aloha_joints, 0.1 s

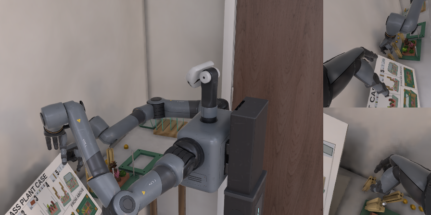R joints 88 13 -73 85 50 -78 94, 570 227 147, -1 21 -98, 100 4 0, 22, tips 17 19 123, 26 73 125, 6 43 75, -13 40 67. L joints 16 81 32 110 108 -100 -9, 450 400 333, 1 -1 -100, -76 64 -1, 96, tips 17 13 122, 29 -106 123, 6 -107 125, -18 -107 121. Torso joints 573. Camera -452 1290 1015, 44 -81 -39, -88 -47 -3
[0.272, 1.416, 0.567, 1.915, 1.879, -1.750, -0.154, 1.00, 0.017, 0.013, 0.122, 0.029, -0.106, 0.123, 0.006, -0.107, 0.125, -0.018, -0.107, 0.121, 1.533, 0.233, -1.273, 1.483, 0.867, -1.356, 1.642, 0.23, 0.017, 0.019, 0.123, 0.026, 0.073, 0.125, 0.006, 0.043, 0.075, -0.013, 0.040, 0.067, 0.573]

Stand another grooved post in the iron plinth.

[0.271, 1.416, 0.567, 1.915, 1.879, -1.750, -0.154, 1.00, 0.017, 0.013, 0.122, 0.029, -0.106, 0.123, 0.006, -0.107, 0.125, -0.018, -0.107, 0.121, 1.508, 0.220, -1.296, 1.473, 0.836, -1.339, 1.661, 0.23, 0.017, 0.020, 0.123, 0.026, 0.073, 0.125, 0.006, 0.044, 0.074, -0.013, 0.040, 0.067, 0.573]
